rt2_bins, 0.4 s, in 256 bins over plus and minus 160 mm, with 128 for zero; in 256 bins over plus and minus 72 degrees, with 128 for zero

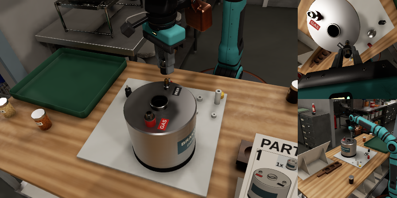R 699 14 282, 0 0 -100, -34 -94 0, 27. Base. Camera 1112 296 652, -54 -47 -70, -57 82 -11

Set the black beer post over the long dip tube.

0 129 128 126 128 128 129 254 128 128 128
